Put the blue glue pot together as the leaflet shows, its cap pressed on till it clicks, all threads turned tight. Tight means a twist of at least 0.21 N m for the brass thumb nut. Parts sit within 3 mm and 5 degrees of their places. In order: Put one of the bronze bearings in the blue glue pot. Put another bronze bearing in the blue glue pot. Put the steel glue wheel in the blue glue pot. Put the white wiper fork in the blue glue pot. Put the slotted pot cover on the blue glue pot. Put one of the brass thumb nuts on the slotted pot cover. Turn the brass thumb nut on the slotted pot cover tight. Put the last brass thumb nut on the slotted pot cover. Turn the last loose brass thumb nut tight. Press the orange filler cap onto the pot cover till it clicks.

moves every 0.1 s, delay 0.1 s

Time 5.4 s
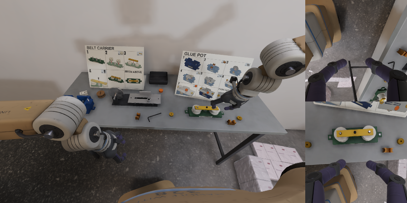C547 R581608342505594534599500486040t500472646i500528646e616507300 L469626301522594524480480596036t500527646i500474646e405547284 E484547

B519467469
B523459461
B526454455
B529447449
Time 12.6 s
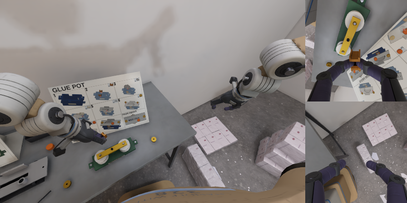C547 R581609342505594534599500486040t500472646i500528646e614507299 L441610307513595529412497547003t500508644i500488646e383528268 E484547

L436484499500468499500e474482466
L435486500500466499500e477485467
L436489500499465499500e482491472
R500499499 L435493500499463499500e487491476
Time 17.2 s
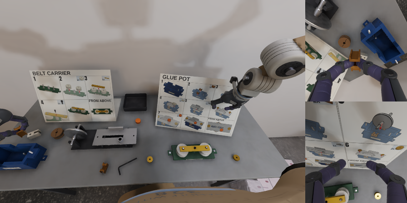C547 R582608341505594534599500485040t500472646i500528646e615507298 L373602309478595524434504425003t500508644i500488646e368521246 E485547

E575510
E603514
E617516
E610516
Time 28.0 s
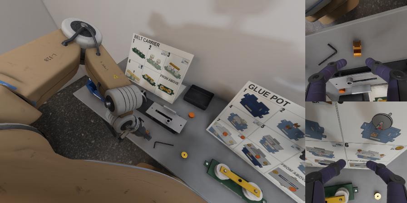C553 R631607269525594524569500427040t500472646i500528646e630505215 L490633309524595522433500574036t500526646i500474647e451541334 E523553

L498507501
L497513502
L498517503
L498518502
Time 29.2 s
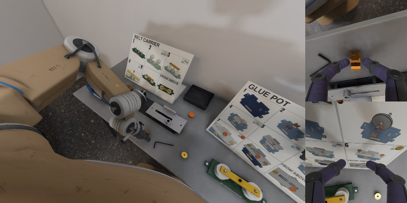C553 R631607269525594524568500427040t500472646i500528646e630505215 L490644310524595522433500574022t500519646i500481647e444552334 E523553

Lt500495500i500505500
Li500505500
Lt500495500i500505500
Lt500498500i500503499
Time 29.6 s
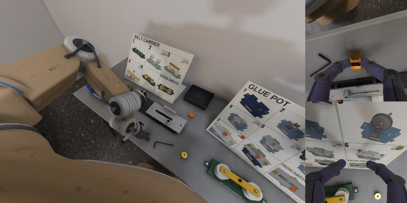C553 R631607269525594524569500427040t500472646i500528646e630505215 L490644310524595522433500574012t500514646i500485647e444552334 E523553

Lt500495498i500508497
Lt500494497i500510495
Lt500493497i500511496
hold
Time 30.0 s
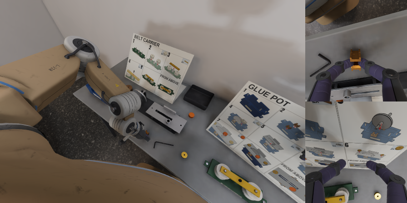C553 R631607269525594524569500427040t500472646i500528646e630505215 L490644310524595522433500574007t500512645i500488646e444552334 E523553

hold
L499493499
L498486500500499500500
L494477503500497500500e503477503
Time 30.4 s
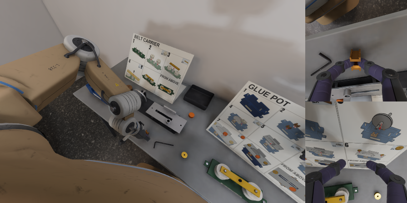C553 R631607269525594524569500427040t500472646i500528646e630505215 L490642310524595522433500574006t500511645i500489646e445550334 E523553

L488472508500493500500e497471504
L477473518499486500500t500493497i500511495e479470504
L465476527499478499500t500492497i500514494
L455481534499473499500t500490496i500516493
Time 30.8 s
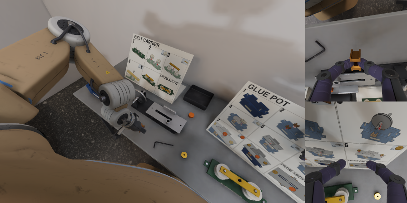C553 R631607269525594524569500427040t500472646i500528646e630505215 L481631318520595525420501560005t500510645i500489646e437538336 E523553

L450484539499469499500t500489495i500518491
L448486542499467499500t500488495i500520490
L448486542500467499500t500488494i500521489
L448485541500468499500e447489479
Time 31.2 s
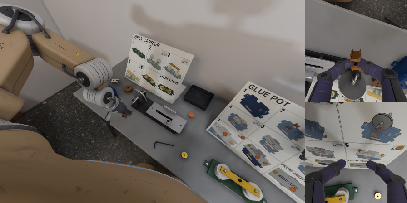C553 R631607269525594524569500427040t500472646i500528646e631505215 L460625335509595531402504518003t500509644i500489646e411532331 E523553

L448485541500468499500e455490478
L449486541500468498500e464494479
L449486541501468499500e473497482
L449485542502467499500e481497486
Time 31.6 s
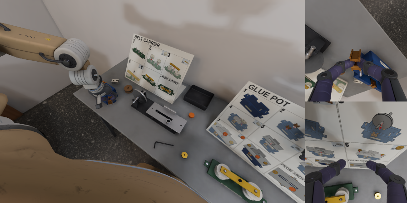C553 R631607269525594524569500427040t500472646i500528646e631505215 L438620353497595532404507471003t500509644i500489646e394529321 E523553

L449485541502468499500
L452488540502469499500
L455492537502471500500
L464503530502477500500
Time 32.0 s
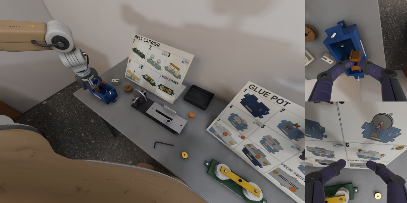C553 R631607269525594524569500427040t500472646i500528646e631505215 L417616370485595529427509432003t500509644i500489646e390529318 E523553

L475513520502485501500
L487518511502492501500
L496516503501497501500
L500509499
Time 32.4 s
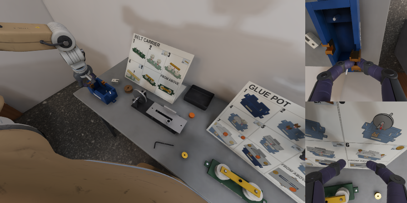C553 R631607269525594524569500427040t500472646i500528646e631505214 L410622375481594527439510422003t500509644i500489646e392532320 E523553

hold
L501499499
L501498499501500500500
L500498499
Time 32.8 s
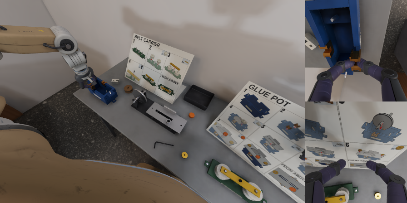C553 R631607269525594524569500427040t500472646i500528646e631505215 L410623376480594528438510422003t500509644i500489646e392533321 E523553

L500498499
hold
hold
L501498498
L502498498
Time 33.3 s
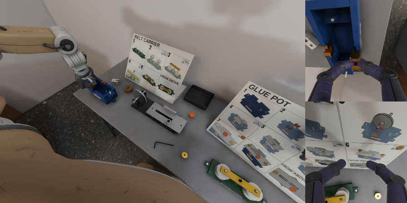C553 R631607269525594524569500427040t500472646i500528646e631505215 L410623376481594528438510422003t500509644i500489646e392533320 E523553

hold
hold
hold
L499499498500500498500
L499500497500500497500
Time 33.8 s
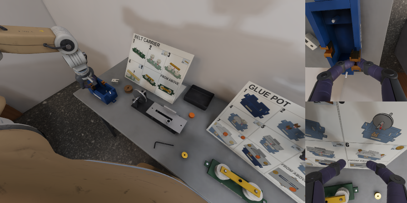C553 R631607269525594524569500427040t500472646i500528646e631505215 L410623375481594528439511422003t500509644i500489646e391533320 E523553

L499500497500500496500
L499500497500500496500
hold
hold
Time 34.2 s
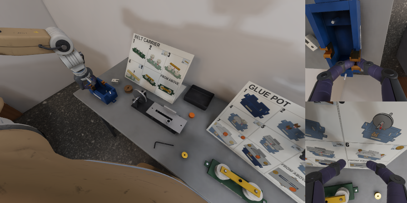C553 R631607269525594524569500427040t500472646i500528646e631505215 L410624375486595528439514422003t500509644i500489646e389534318 E523553

hold
hold
L501499499499500500500
L501500500
L500502499
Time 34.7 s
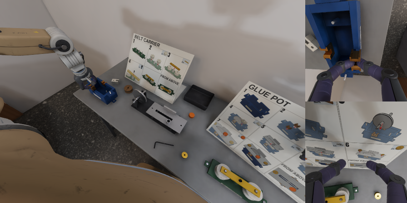C553 R631607269525594524569500427040t500472646i500528646e631505215 L410625375486595527439513422003t500509644i500489646e390534319 E523553

L500503498
L500504498
L500504499
L500498499
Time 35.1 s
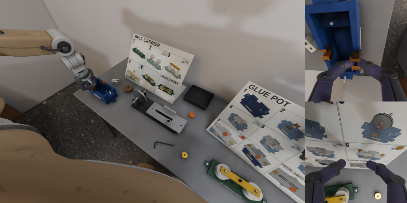C553 R631607269525594524568500427040t500472646i500528646e631505215 L410626375486595527439513422003t500509644i500489646e390534319 E523553

hold
hold
hold
hold
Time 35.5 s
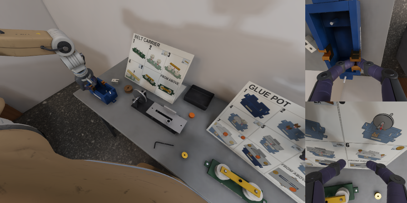C553 R631607269525594524569500427040t500472646i500528646e631505214 L410626375486595527439513422003t500509644i500489646e390534319 E523553

hold
L500497499
L500496500498500500500
L500495500496500501500
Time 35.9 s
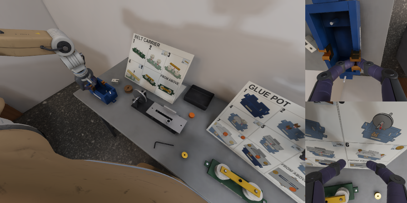C553 R631607269525594524568500427040t500472646i500528646e631505215 L410625375486596526439512422003t500509644i500489646e390534319 E523553

L500498500
L500502499
L500504498
L500503498
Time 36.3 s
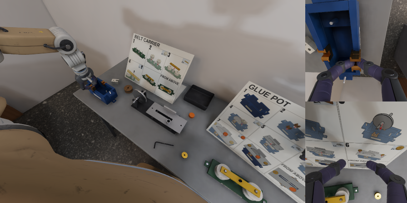C553 R631607269525594524569500427040t500472646i500528646e631505214 L410626375485596523439510421003t500509644i500489646e392534320 E523553

L500503499
L500504499
L500504499
L500503499
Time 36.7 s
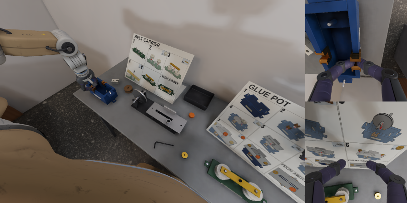C553 R631607269525594524569500427040t500472646i500528646e631505214 L410629375485596523439509421003t500509644i500489646e392535321 E523553

L500503498
L500504498
L500504499
L500504499
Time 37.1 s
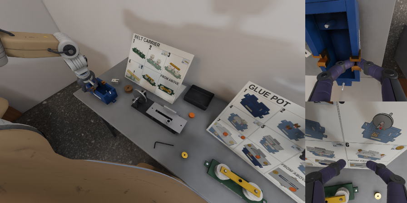C553 R631607269525594524569500427040t500472646i500528646e631505215 L410631375485596523439509421003t500509644i500489646e393536321 E523553

L500503498
L500502498
L500501499
hold
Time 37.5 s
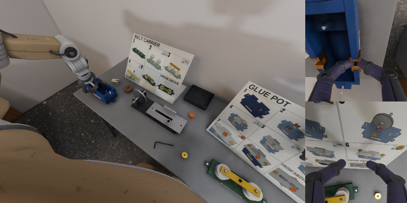C553 R631607269525594524569500427040t500472646i500528646e631505215 L410633375485596523439510421003t500509644i500489646e393537322 E523553

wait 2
Lt500492496i500516492
Lt500502499i500503497
Lt500513501i500490500
Lt500515502i500486501
Lt500516503i500484502
Lt500507501
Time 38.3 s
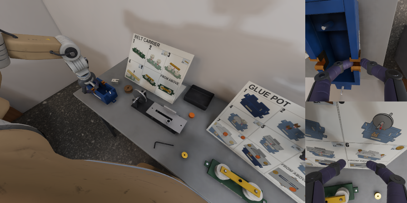C553 R631607269525594524569500427040t500472646i500528646e631505215 L410633375485596523439509421024t500521645i500481646e393537322 E523553

Lt500501500i500497500
hold
hold
L500493499i500501500
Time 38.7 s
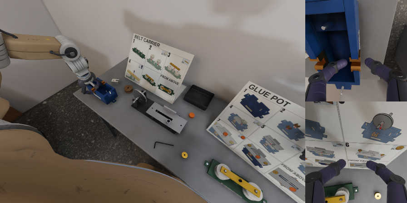C553 R631607269525594524569500427040t500472646i500528646e631505215 L410633375485596523439509421033t500525646i500475646e393537322 E523553

L500487498
L503477498
L508471497t500496500i500504500
L520469495499500500500t500499500i500502500
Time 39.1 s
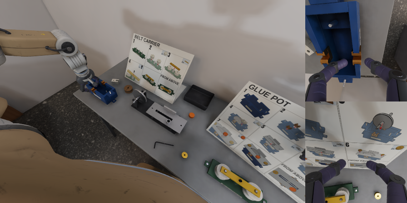C553 R631607269525594524568500427040t500472646i500528646e631505215 L412625375485596524439510421031t500524646i500476646e392534321 E523553

L533470493499500501500t500493498i500510497e518483511
L546475491498499502500t500498500i500503500
L557480489498499502500t500492498i500511497e542483522
L563484488498499502500t500499500i500502500e553479522
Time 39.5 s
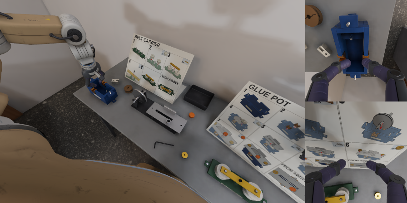C553 R631607269525594523568500427040t500472646i500528646e631505215 L430614372484596522439508421019t500519645i500483645e403527327 E523553

L563485488498499503500t500502501i500497501e559475518
L562486487498499503500e566475513
L562488487498499503500e569479507
L562490487499499503500i500498501e570487502
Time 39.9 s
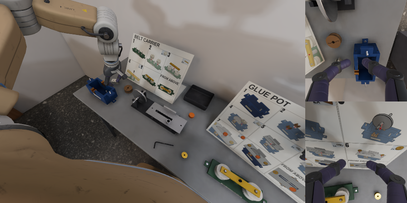C553 R631607269525594524568500427040t500472646i500528646e631505215 L453610367479596520440504420022t500520646i500481646e422519332 E523553

L559494488499499503500e566497498
L552501489500500503500
L538508491
L522511494501500501500
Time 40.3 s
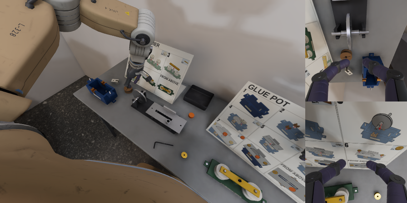C553 R631607269525594524568500427040t500472646i500528646e630505215 L478610363474595519441500419024t500521646i500480647e452518331 E523553

L509511497
L502507499
hold
hold
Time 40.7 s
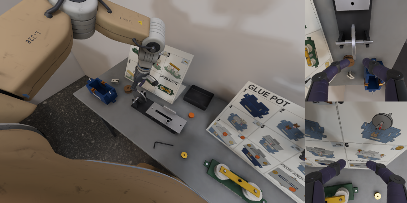C553 R631607269525594524569500427040t500472646i500528646e630505215 L481613362474595519441500419024t500521646i500480647e456521331 E523553

hold
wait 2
L497499500
hold
L497499499
